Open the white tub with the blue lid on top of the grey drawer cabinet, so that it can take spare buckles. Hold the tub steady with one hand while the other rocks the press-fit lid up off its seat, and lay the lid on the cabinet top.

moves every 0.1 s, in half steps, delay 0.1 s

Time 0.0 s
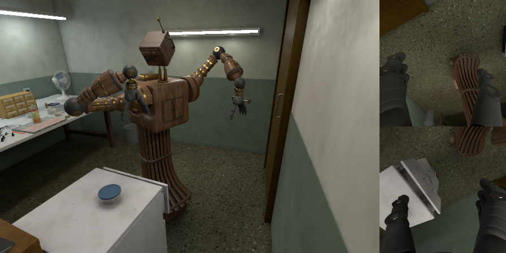C522 R423596531500600500573500568126t500425645i523574647m500574647r477574647e350579515 L588628613500600500427500432126t500576645i523426647m500426647r477426647e560524680

hold
R500494500e500494500 L500494500
R500480500e500480500 L500480500e500480500
R500464500e497462503 L500464500e500466500
R501452502e486438519 L500452500e498456501
R501450502e478424531 L499450503e496454502
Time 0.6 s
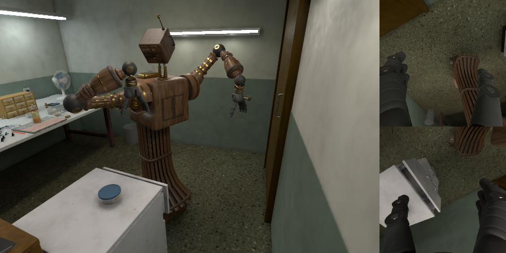C522 R423590530500600500573500568126t500425645i523574647m500574647r477574647e349574516 L588623613500600500427500432126t500576645i523426647m500426647r477426647e560520680

R501452502e492444512 L499454503e498456501
R501462502e522490469 L500464500e504460498
R502480499e522506469 L501480497e504476498
hold
hold
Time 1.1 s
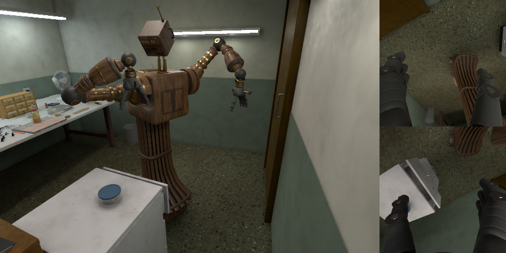C522 R424581530500600500573500568126t500425645i523574647m500574647r477574647e350564515 L588613613500600500427500432126t500576645i523426647m500426647r477426647e560509680

hold
hold
Lt500499500i500501500m500501500r500501500
R506502493501500497500 L502502499495498504500t500491500i500509500m500509500r500509500
R513504490502500495500 L503504501490496508500t500488500i500512500m500512500r500512500
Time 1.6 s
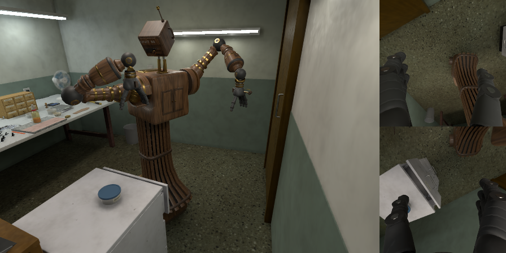C522 R423581530500600500573500568126t500425645i523574647m500574647r477574647e350564515 L588613613500600499427499432126t500575645i523427647m500427647r477427647e560509680

R525508483503500492500e512510486 L505506502483492516500t500489500i500511500m500511500r500511500
R537512474504498490500e498496501 L506510500476488525500t500491500i500511500m500511500r500511500
R546522461502496488500e496490506 L507514495470484532500t500493500i500510500m500510500r500510500
R551530452501494487500e512514486 L507518491468484533500t500494500i500504500m500504500r500504500
R550538444500492489500e507514491 L505522485466486534500t500494500i500504500m500504500r500504500
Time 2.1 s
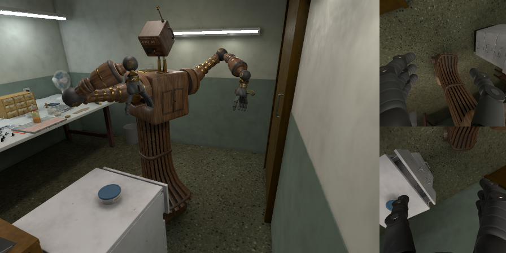C522 R433586523508600503571492569126t500425645i523574647m500574647r477574647e351566513 L589616612480595477438469428099t500561646i523444647m500444647r477444647e568528697

R545544437498490490500e489462515 L502522480467486536500t500501500
R538544432496486491500e486440523 L500524480465488536500i500501500m500501500r500501500
R534542427494484492500e495438519 L499528483464488537500t500498499i500502500m500502500r500502500
R527540421497484493500e506446508 L497530482464488537500t500496500e496634528
R519542416498484494500e513452501 L494532481463488535500t500481500i500509500m500509500r500509500e491632521
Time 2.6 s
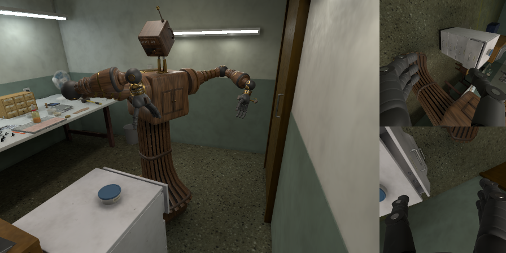C522 R444598504516599504562487578126t500425645i523574647m500574647r477574647e351557515 L589623606455570444465429439095t500558646i523446647m500446647r477446647e573562710

R510544415497484497500e517464495 L490532476463488535500t500498500i500500499m500500499r500500499e484618513
R501544415497484497500 L484532477464488537500t500488500i500506500m500506500r500506500
R493542416498482496500 L477530475464488537500t500505499i500496500m500496500r500496500
R487542419497480499500 L470526471464486537500
R481542423496482502500 L473524466466488538500
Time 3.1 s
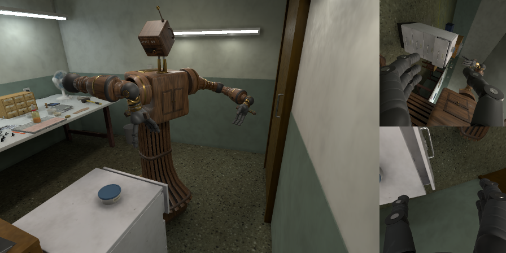C522 R445610481518598506547486587126t500425645i523574647m500574647r477574647e356548514 L585630599446527421500405467082t500550646i523450647m500450647r477450647e567599713

R476540428496484502500 L477520460470492537500
R475536437498486501500 L481516449475494534500
R475532445496488502500 L485514439481498532500
R475528450496488502500 L486514432482500529500
R473530451496488502500 L487514423484502529500
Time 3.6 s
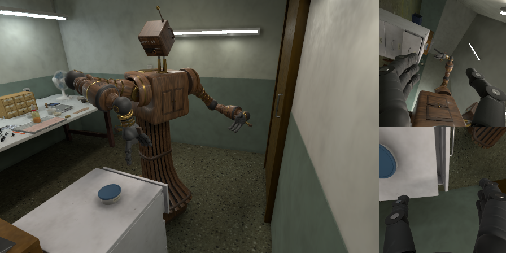C522 R438621463516599507534488593126t500425645i523574647m500574647r477574647e362544510 L579635585448488416534406492089t500554645i523447647m500447647r477447647e552634700

R469534446495486504500 L492512408489508531500
R462538440494486507500 L492510393492510532500
R455538434494486507500 L493510381492512532500
R449538437494484507500 L494510377492512532500
R447536442493484509500 L493508375492512534500
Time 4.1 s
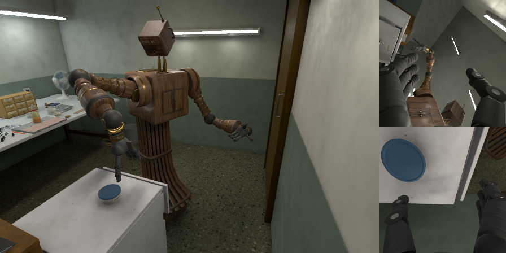C522 R428631447511599505522493597126t500425645i523574647m500574647r477574647e368542506 L577638556448463423560420498089t500554645i523447647m500447647r477447647e543653662

R450530449493486509500 L491506376493512535500
R456524458495490509500 L485502376494512537500
R459522465495492509500 L479500379497510538500
R467518473497492508500 L471494380501508539500
R474512480498494505500 L466486384506506539500
